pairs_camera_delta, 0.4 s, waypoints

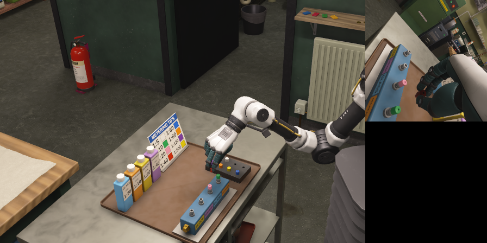R 105 148 1641, -30 80 52, -60 26 -76, 4, tips 16 37 124, 24 57 125, 6 55 125, -10 42 56, -22 42 51. Base. Camera 1198, -6 -83 -56

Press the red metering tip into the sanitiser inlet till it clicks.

position x=-43 y=+51 z=-58 rotation rx=-1.7 ry=+6.7 rz=-10.6 grip=-4 thumb thumb_x=+2 thumb_y=+19 thumb_z=-7 index index_x=-2 index_y=-10 index_z=-4 middle middle_x=-1 middle_y=-9 middle_z=-4 ring ring_x=+0 ring_y=+0 ring_z=+0 little little_x=+0 little_y=+0 little_z=+0 | base forward=+0 left=+0 turn_left=+0.0
